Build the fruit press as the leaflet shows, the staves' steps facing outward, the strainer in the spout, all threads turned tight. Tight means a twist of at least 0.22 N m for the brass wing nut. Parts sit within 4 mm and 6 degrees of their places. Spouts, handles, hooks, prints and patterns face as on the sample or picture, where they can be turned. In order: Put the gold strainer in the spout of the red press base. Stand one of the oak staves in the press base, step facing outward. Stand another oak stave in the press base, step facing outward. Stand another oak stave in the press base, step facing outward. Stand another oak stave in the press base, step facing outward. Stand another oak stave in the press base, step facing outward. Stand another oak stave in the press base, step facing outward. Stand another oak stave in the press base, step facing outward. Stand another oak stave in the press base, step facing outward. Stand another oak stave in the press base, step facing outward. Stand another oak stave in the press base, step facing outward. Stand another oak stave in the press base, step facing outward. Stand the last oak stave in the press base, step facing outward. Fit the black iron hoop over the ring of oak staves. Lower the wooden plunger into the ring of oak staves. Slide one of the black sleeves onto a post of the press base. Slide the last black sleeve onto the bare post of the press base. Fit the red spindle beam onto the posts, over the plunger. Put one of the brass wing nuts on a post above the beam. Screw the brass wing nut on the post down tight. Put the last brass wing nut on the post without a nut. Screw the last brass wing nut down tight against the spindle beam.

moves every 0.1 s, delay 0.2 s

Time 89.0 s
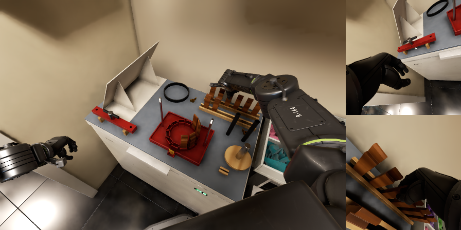C553 R578654403521597488547500588009t513525604i520547605m506547606r492534549l482533545e569573322 L409631309500600500511500401014t512474604i520447605m506447606r491467556l482467550e372552231 E483552

R499470495500493501500r499501499l500501499
R498459491501487501500e538461494
R497451488501480501500t501511497i499495498m499494497r499501500
R496446484502474501500t501512497i499494498m499493497r500501500
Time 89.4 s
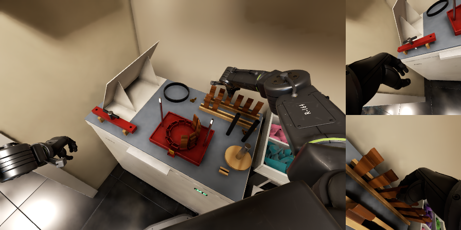C553 R578648403522597489544500590010t513525604i520548605m506547606r492535547l482535543e575568322 L409631309500600500511500401014t512474604i520447605m506447606r491467556l482467550e372552230 E483552

R493446483502471502500t501513496
R491451484501469502500t501514496i499493498
R487459486501468501500
R484470489500468501500m500493496
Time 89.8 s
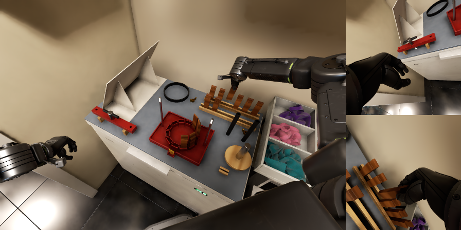C553 R576630399523597498517498598009t513525604i520548605m505547606r491536547l482535543e592553315 L409631309500600500511500401014t512474604i520447605m506447606r491467556l482467550e372552231 E483552

R480478491500468501500
R477484493499468501500e506491493
R476487493499467501500
R476489493500468501500
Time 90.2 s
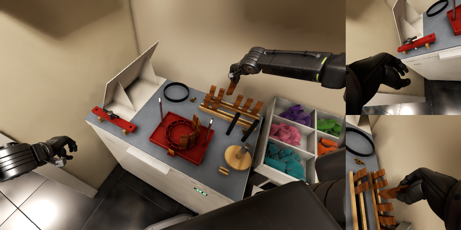C553 R571619395521598507479498598009t513525604i520547606m505547605r492536547l482535543e601548308 L409631309500600500511500401014t512474604i520447605m506447606r491467556l482467550e372552231 E483552

R476489493500468501500
R476489494500468501500
R476489494499467500500
R476490494499468501500
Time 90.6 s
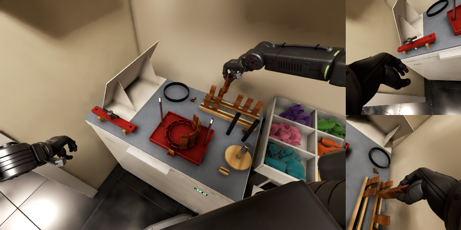C553 R562614393516598513443498582009t513525604i520547606m505547605r492536547l482535543e602546307 L409631309500600500511500401014t512474604i520447605m506447606r491467556l482467550e372552231 E483552

R475490494500468501500
R475489493500468501500
R476489493500467500500e485505513
R477489493500468500500e482504515
